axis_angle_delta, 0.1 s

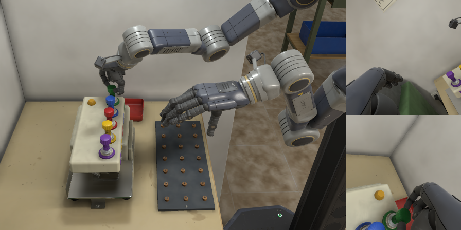R 632 -166 987, 0 0 -100, 55 -83 0, 13, tips 17 28 106, 17 67 108, 7 45 63, -10 43 56, -22 42 51. L 467 192 1137, 47 0 -88, -88 -1 -47, 96, tips 15 12 123, 21 -106 124, 4 -106 125, -13 -107 122, -28 -104 102. Base. Camera 610 819 1661, -13 -78 -62, -99 14 4

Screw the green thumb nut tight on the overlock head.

right position: 0.2 -0.1 0.0; rotation: 0.00 0.01 1.00 14.4; gripper: 1.9; thumb: 0.0 -0.3 0.1; index: 0.0 0.3 -0.1; middle: 0.0 0.0 0.0; ring: 0.0 0.0 0.0; little: 0.0 -0.1 0.1
left position: 0.0 0.0 0.0
base: 0.0 0.0 0.0
